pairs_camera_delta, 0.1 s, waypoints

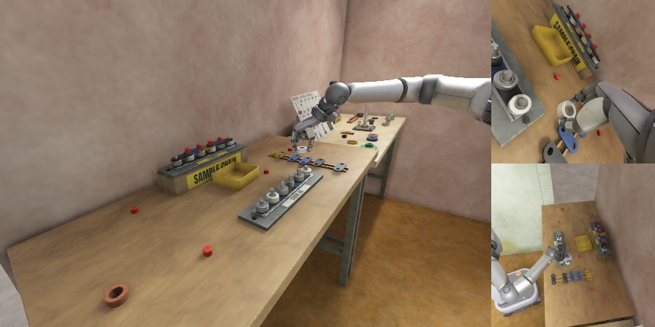R 197 -54 772, 6 92 38, -91 -10 40, 17, tips 13 18 104, 13 59 105, 6 38 53, -9 35 48. Base. Camera 340, -6 -93 -38

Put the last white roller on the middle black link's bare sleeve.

position x=-45 y=+40 z=-93 rotation rx=-0.3 ry=-0.1 rz=-0.2 grip=-15 thumb thumb_x=+1 thumb_y=+14 thumb_z=-3 index index_x=+2 index_y=-14 index_z=-3 middle middle_x=+0 middle_y=+0 middle_z=+0 ring ring_x=+0 ring_y=+0 ring_z=+0 | base forward=+0 left=+0 turn_left=+0.0
